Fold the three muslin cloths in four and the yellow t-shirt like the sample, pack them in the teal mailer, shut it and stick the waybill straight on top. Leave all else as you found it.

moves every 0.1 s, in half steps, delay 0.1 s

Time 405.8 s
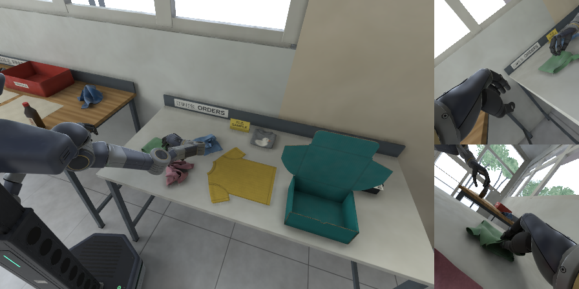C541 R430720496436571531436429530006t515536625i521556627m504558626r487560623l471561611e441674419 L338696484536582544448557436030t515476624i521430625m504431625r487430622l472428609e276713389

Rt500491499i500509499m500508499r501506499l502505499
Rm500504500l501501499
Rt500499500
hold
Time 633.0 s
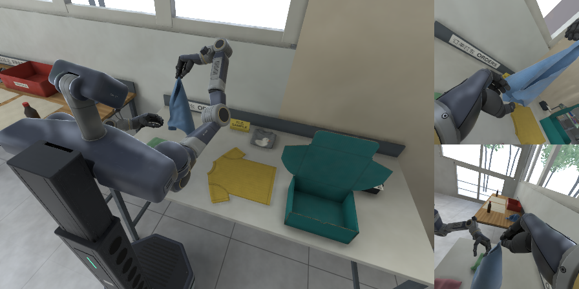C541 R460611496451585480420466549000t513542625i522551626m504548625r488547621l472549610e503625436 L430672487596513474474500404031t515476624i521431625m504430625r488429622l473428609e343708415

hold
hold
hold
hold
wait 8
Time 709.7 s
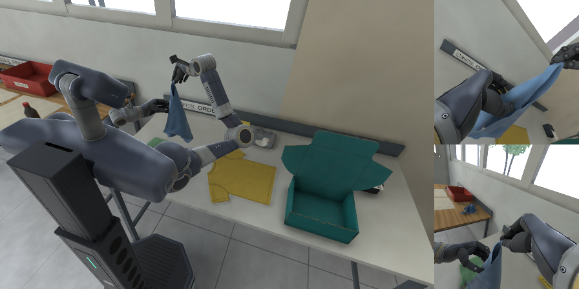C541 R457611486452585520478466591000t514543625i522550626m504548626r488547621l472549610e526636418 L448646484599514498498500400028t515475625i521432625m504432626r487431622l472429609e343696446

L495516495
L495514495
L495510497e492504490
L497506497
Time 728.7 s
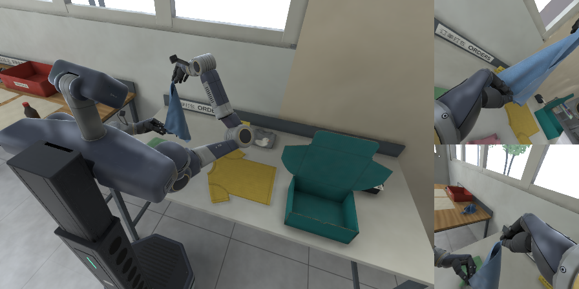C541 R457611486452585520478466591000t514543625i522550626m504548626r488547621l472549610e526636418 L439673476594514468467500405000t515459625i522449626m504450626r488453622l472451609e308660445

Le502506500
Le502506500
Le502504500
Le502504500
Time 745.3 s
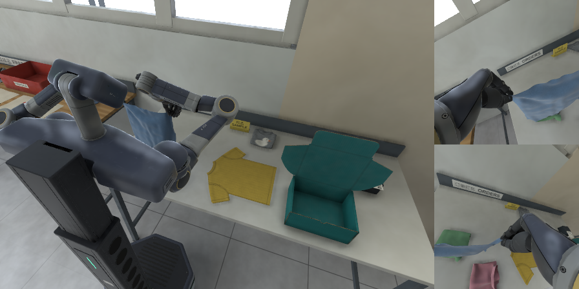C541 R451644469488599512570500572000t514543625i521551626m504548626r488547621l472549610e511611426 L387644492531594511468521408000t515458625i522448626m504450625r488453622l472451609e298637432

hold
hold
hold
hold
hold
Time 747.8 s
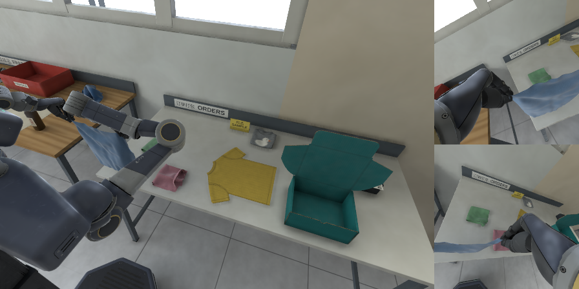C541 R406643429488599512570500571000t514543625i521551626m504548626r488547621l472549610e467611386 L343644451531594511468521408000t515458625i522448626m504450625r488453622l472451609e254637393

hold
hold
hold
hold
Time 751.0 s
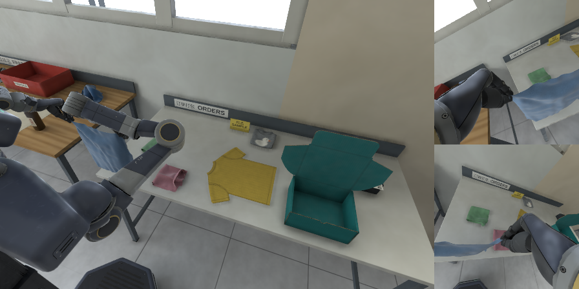C541 R406644428488599512570500572000t514543625i521551626m504548626r488547621l472549610e467612386 L343645451531594511468521408000t515458625i522448626m504450625r488453622l472451609e254637392

R496514482500496502500e505496493 L496512480
R498516482e507502494 L496516480
R496520480500496502500e506508499 L496518480
R496522482500496500500e507502496 L496522482
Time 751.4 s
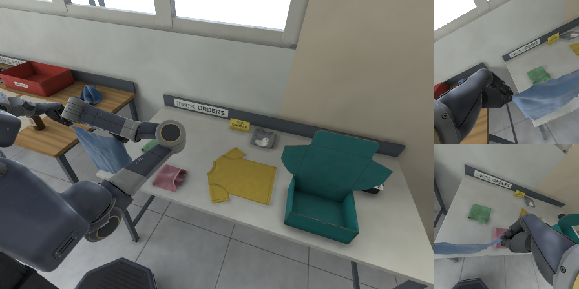C541 R405648425487599512568500573000t514543625i521551626m504548626r488547621l472549610e468611385 L342648448531594511468521408000t515458625i522448626m504450625r488453622l472451609e253640389

R497524484500496500500e507498494 L497522484
R497524486e505502497 L497522484
R497524486 L499522484
R497524486 L499524486
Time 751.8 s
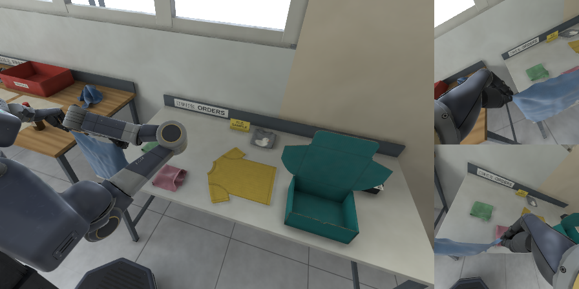C541 R404654422487598511566500575000t514543625i521551626m504548626r488547621l472549610e469612384 L341654444531594511468521408000t515458625i522448626m504450625r488453622l472451609e252645384

R497526488 L497526488
R500526490 L498526490
R500526490 L500524490
R498524492 L500522490
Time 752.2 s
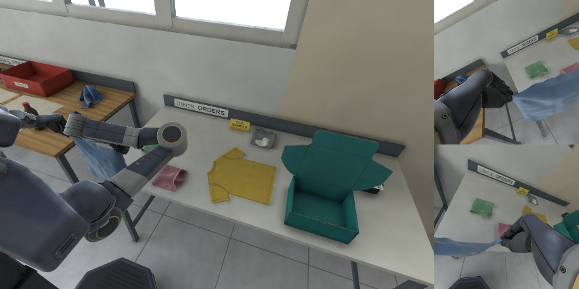C541 R404659421487598511566500575000t514543625i521551626m504548626r488547621l472549610e469614385 L340659443531594510468521408000t515458625i522448626m504450625r488453622l472451609e252649382

R498520492 L500520492
R501516494 L499516496
R501510496 L500512498e501502494
R502504498
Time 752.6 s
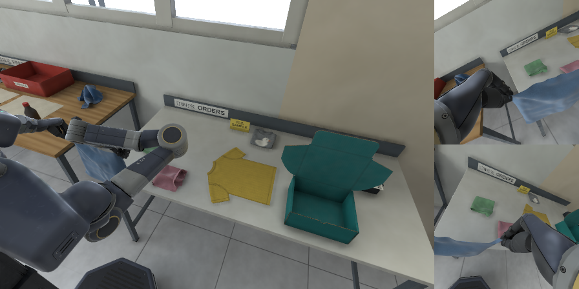C541 R403663420487598511566500575000t514543625i521551626m504548626r488547621l472549610e469616386 L340663442531594510468521408000t515458625i522448626m504450625r488453622l472451609e252654379

L501500496
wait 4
L502498498
hold
hold
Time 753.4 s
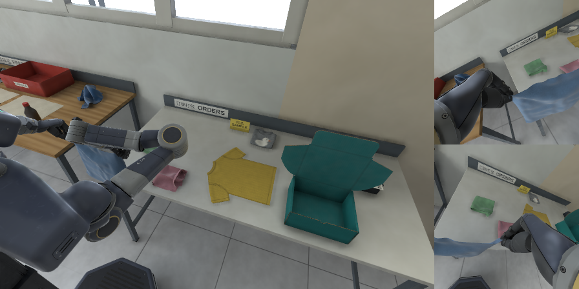C541 R403664420487599511566500575000t514543625i521551626m504548626r488547621l472549610e469617386 L340664442531594510468521408000t515458625i522448626m504450625r488453622l472451609e252653378

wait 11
R502500498500504500500
R502500498498508500500e496490501
R502500498495512503500e493476495
R503498497493518504500e490468494
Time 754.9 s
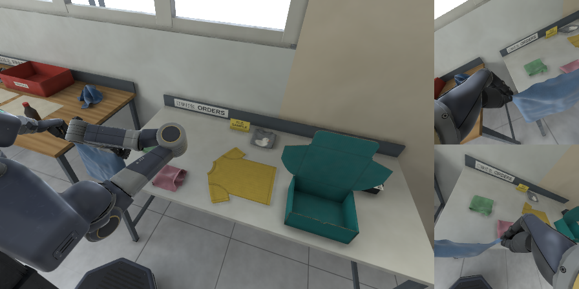C541 R403664420487599510569502572000t514543625i521551626m504548626r488547621l472549610e468616387 L340664442531594510468521408000t515458625i522448626m504450625r488453622l472451609e252653378

R503498497491522504500
R503498497489524505500
R503500497488524503500
R503500497488526503500
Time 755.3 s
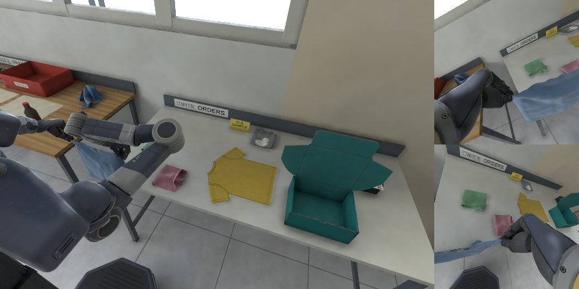C541 R404664420485599505582510557000t514543625i521551626m504548626r488547621l472549610e465612388 L340664442531594510468521408000t515458625i522448626m504450625r488453622l472451609e252653378

R503500497489526505500e487496507
R503498497489526505500e490486500
R503498497491526504500
R503498497491524504500
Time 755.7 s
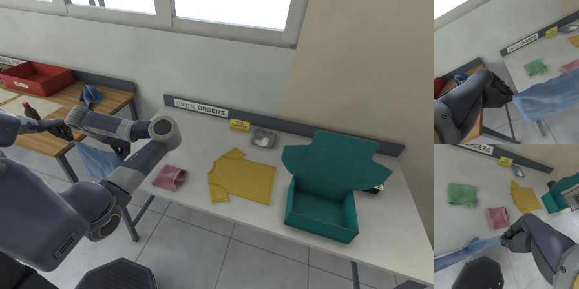C541 R404664419483599500590516541000t514543625i521551626m504547626r488547621l472549610e463611388 L340664442531594510468521408000t515458625i522448626m504450625r488453622l472451609e252653378

R504500499490522502500
R504500499490520502500
R503500497493514504500e496492499
R503500495497510503500
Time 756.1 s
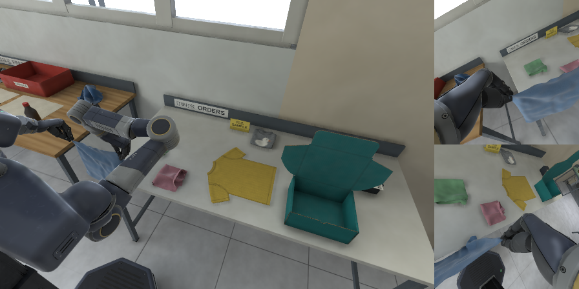C541 R405664420480598496595521524000t515543625i521551626m504547626r488547621l472549610e461611390 L340664442531594510468521408000t515458625i522448626m504450625r488453622l472451609e252653378

Re497488497
R502498498
R502498500500500500500
hold
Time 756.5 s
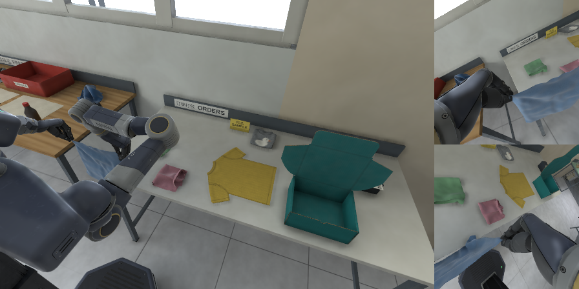C541 R405664419479598496595521521000t515543625i521551626m504547626r488547621l472549610e461609389 L340664442531594511468521408000t515458625i522448626m504450625r488453622l472451609e252653378

hold
hold
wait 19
B498500500
B488500500
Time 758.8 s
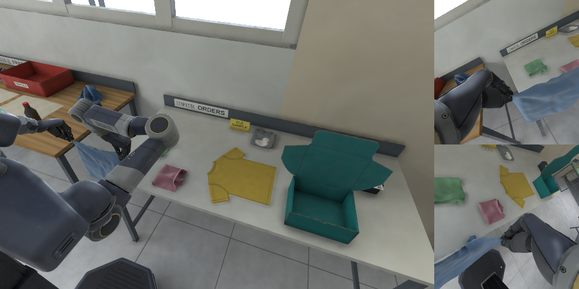C541 R405664419479598495595521521000t515543625i521551626m504547626r488547621l472549610e461609389 L340664442531594510468521408000t515458625i522448626m504450625r488453622l472451609e252653378

B473500500
B464500500
B466500500
B478500500
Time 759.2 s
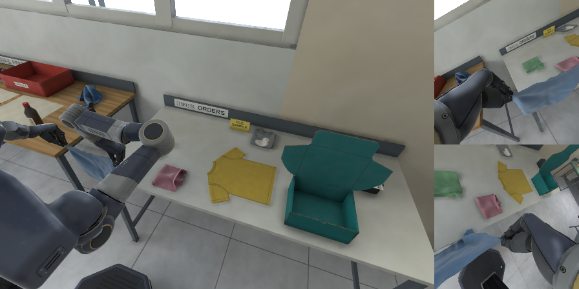C541 R401663408480598496595521521000t515543625i521551626m504547626r488547621l472549610e458609380 L336663430531594511468521408000t515458625i522448626m504450625r488453622l472451609e249653368

hold
hold
hold
hold
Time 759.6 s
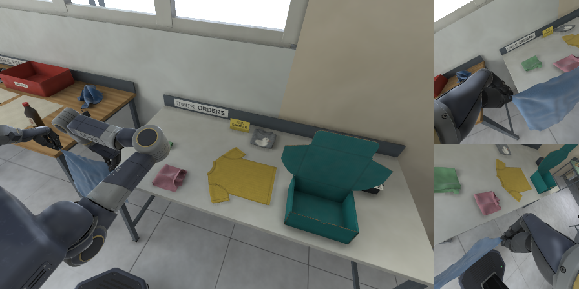C541 R400664407479598495595521521000t515543625i521551626m504547626r488547621l472549610e456609375 L336664429531595510468520408000t515458625i522448626m504450625r488453622l472451609e247653364

hold
R497494486
hold
hold
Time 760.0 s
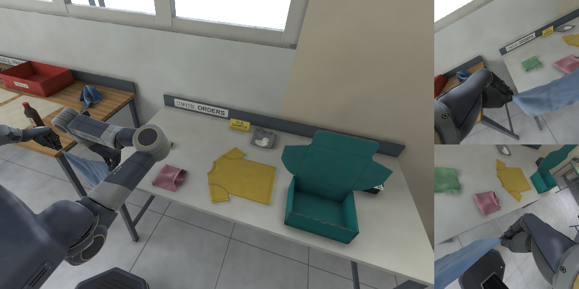C541 R400663405480598496595521521000t515543625i521551626m504547626r488547621l472549610e456609375 L335663427531594511468521408000t515458625i522448626m504450625r488453622l472451609e247653364

hold
hold
hold
hold
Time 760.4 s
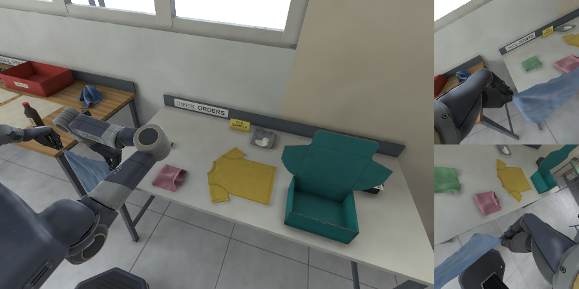C541 R400664405479598495595521521000t515543625i521551626m504547626r488547621l472549610e456609375 L335664428531594510468521408000t515458625i522448626m504450625r488453622l472451609e247653364

hold
hold
hold
hold
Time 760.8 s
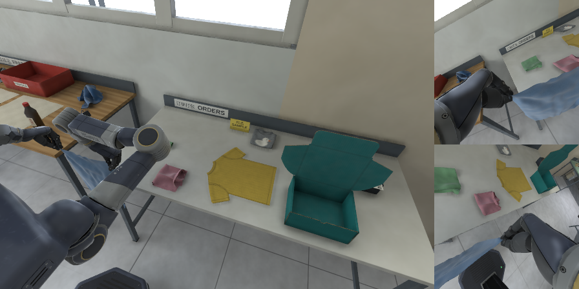C541 R400664405480598495595521521000t515543625i521551626m504547626r488547621l472549610e456609375 L335664428531594510468521408000t515458625i522448626m504450625r488453622l472451609e247653364

hold
hold
hold
hold
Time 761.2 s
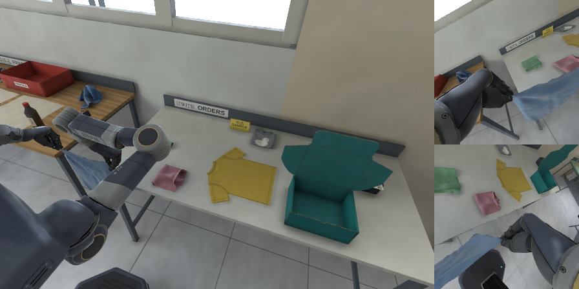C541 R400664405480598495595521521000t515543625i521551626m504547626r488547621l472549610e456609375 L335664428531594510468521408000t515458625i522448626m504450625r488453622l472451609e247653364

hold
hold
hold
hold
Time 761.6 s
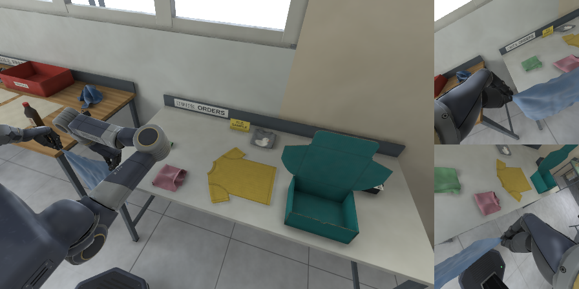C541 R400664405480598495595521521000t515543625i521551626m504547626r488547621l472549610e456609375 L335664428531594510468521408000t515458625i522448626m504450625r488453622l472451609e247653364

hold
hold
hold
hold
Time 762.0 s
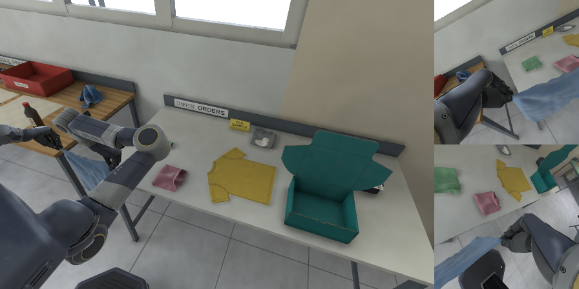C541 R400664405479598495595521521000t515543625i521551626m504547626r488547621l472549610e456609375 L335664428531594510468521408000t515458625i522448626m504450625r488453622l472451609e247653364

hold
hold
hold
hold
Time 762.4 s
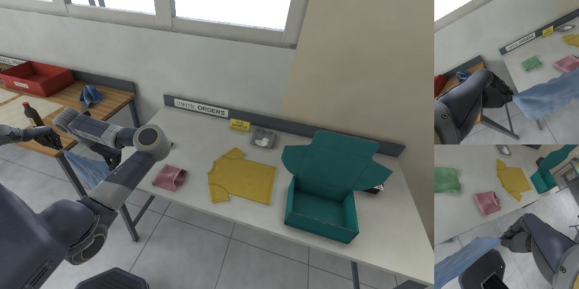C541 R400664405480598495595521521000t515543625i521551626m504547626r488547621l472549610e456609375 L335664428531594510468521408000t515458625i522448626m504450625r488453622l472451609e247653364

hold
hold
hold
hold
